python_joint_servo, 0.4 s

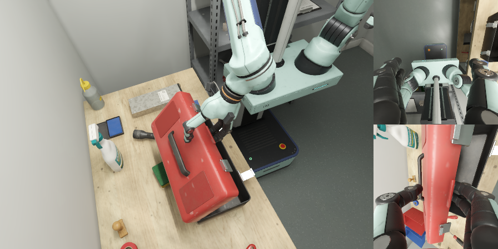R joints 21 -6 1 108 -72 82 -119, 379 -595 300, -3 -47 -88, -2 88 -47, 62, tips 0 -43 177, 15 42 178, -15 42 178. L joints -70 24 -28 57 -71 156 65, 368 -20 542, 0 0 -100, 0 -100 0, 152, tips 0 92 177, 15 -91 178, -15 -91 178. Torso joints 532. Camera 715 -716 897, -55 13 -83, 34 94 -8
right.servo_j([0.369, -0.113, 0.015, 1.883, -1.261, 1.423, -2.084])
right.gripper.move(0.062)
right.move_thumb(0.000, -0.043, 0.177)
right.move_index(0.015, 0.042, 0.178)
right.move_middle(-0.015, 0.042, 0.178)
left.servo_j([-1.227, 0.417, -0.482, 0.987, -1.246, 2.731, 1.128])
left.gripper.move(0.152)
left.move_thumb(0.000, 0.092, 0.177)
left.move_index(0.015, -0.091, 0.178)
left.move_middle(-0.015, -0.091, 0.178)
torso.move(0.532)

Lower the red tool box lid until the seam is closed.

right.servo_j([0.351, -0.117, 0.055, 1.977, -1.350, 1.410, -1.941])
right.gripper.move(0.079)
right.move_thumb(0.000, -0.052, 0.177)
right.move_index(0.015, 0.052, 0.178)
right.move_middle(-0.015, 0.052, 0.178)
left.servo_j([-1.226, 0.417, -0.482, 0.987, -1.246, 2.730, 1.128])
